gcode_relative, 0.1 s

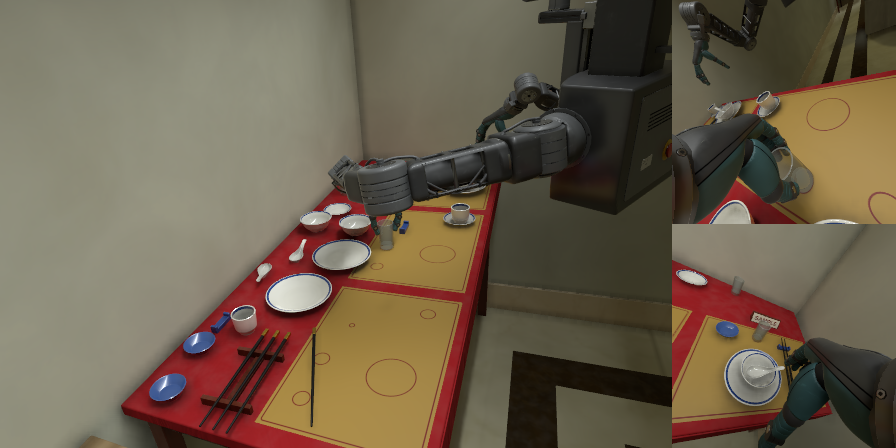R 470 -222 937, 0 0 -100, 100 0 0, 96, tips 15 -12 123, 21 106 124, 4 106 125, -13 107 122. L 461 300 823, -1 0 -100, 25 97 0, 39, tips 15 -19 124, 24 -72 125, 6 -72 125, -10 -43 56. Base. Camera -435 1099 1435, 74 -51 -44, -61 -79 -11

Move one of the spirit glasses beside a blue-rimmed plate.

T2 G91 G1 X0.0 Y0.0 Z0.0 A0.0 B0.0 C0.0 S24.6
T2 M100 (thumb) 0.0 6.0 1.0
T2 M100 (index) 0.0 -2.0 1.0
T2 M100 (middle) 0.0 -2.0 1.0
